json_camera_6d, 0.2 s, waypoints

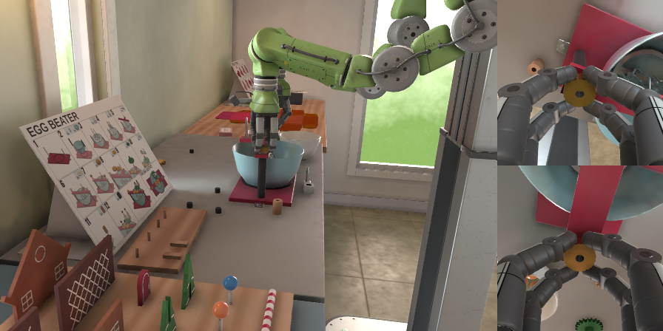R 80 -132 1375, -4 95 31, -99 0 -11, 4, tips 19 -10 145, 18 10 145, -18 9 145, -18 -10 145. L 38 -50 1121, -3 95 31, -18 -31 93, 5, tips 19 10 146, 18 -11 146, -18 -11 146, -18 11 146. Base. Camera 1269, 3 -95 -31
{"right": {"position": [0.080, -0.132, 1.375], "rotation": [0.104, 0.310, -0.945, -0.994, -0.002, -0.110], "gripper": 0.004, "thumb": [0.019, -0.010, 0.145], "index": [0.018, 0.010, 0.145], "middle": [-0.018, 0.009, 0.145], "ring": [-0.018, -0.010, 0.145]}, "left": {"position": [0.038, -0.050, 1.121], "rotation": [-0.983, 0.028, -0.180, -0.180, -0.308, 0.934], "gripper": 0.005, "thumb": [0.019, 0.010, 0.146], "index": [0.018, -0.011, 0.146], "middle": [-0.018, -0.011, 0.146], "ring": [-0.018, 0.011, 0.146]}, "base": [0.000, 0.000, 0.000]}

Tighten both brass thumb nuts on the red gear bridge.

{"right": {"position": [0.080, -0.133, 1.375], "rotation": [-0.411, 0.270, -0.871, -0.911, -0.155, 0.382], "gripper": 0.000, "thumb": [0.018, -0.005, 0.143], "index": [0.019, 0.000, 0.141], "middle": [-0.017, 0.000, 0.141], "ring": [-0.017, 0.001, 0.140]}, "left": {"position": [0.038, -0.051, 1.121], "rotation": [-0.937, -0.130, 0.323, 0.347, -0.278, 0.896], "gripper": 0.000, "thumb": [0.018, 0.008, 0.145], "index": [0.019, -0.006, 0.144], "middle": [-0.017, -0.007, 0.144], "ring": [-0.017, 0.006, 0.145]}, "base": [0.000, 0.000, 0.000]}
